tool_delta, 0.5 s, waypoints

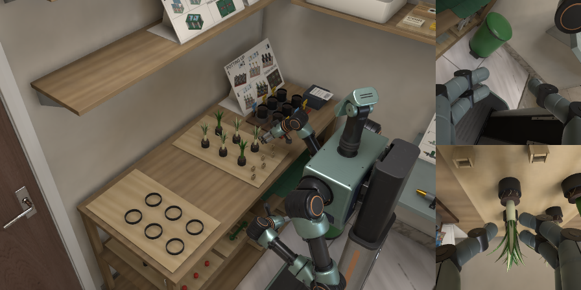R 226 1295 1500, -55 74 38, -58 0 -82, 24, tips 0 -21 146, 12 20 147, -12 20 147. L 289 1395 1085, 59 53 61, 77 -60 -21, 44, tips 0 31 145, 12 -30 147, -12 -30 147. Base. Camera 1409, 0 67 74, 100 0 0

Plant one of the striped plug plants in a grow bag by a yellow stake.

R498503525500500500496t500501500i500499500m500499500 L500500500500500500501t500500500i500499500m500499500 B500500500
